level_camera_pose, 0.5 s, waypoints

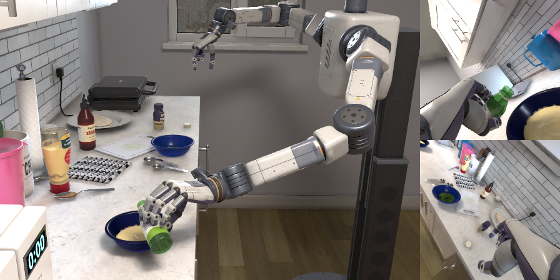R -24 330 1940, 0 100 0, -91 0 -42, 37, tips 15 11 125, 15 83 126, 6 43 74, -10 40 66, -22 39 59. L -115 487 902, -61 63 -48, 50 77 39, 38, tips 17 -16 125, 21 -70 126, 4 -69 126, -13 -65 121, -28 -61 109. Camera 585, 1 32 95, 100 -2 0
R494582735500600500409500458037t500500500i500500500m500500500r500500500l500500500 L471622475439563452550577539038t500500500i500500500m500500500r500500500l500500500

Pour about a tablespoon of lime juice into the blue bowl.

Ri500501500 L468612489430567475542567561024t503454483i499528490m500516495r500503499l500499500
